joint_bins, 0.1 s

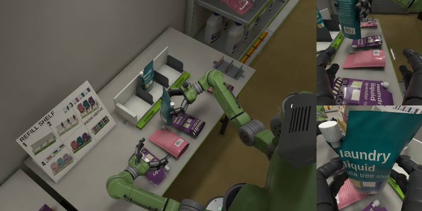R joints 21 -11 62 59 103 -110 57, 587 -145 1008, 45 81 -37, 87 -49 0, 76, tips 18 -47 147, 18 45 147, -18 46 147, -18 -45 147. L joints 14 -10 74 29 121 -133 46, 510 69 964, -1 -95 -31, -100 1 0, 124, tips 19 70 147, 18 -70 146, -18 -70 147, -18 70 146. Torso joints 687. Base. Camera 141 525 2195, 34 -45 -83, -80 -60 0

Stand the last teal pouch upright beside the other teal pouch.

128 128 128 128 128 128 128 123 128 128 128 128 128 128 128 128 128 128 128 128 128 128 128 128 128 128 128 252 128 128 128 128 128 128 128 128 128 128 128 128 128 128 145 128
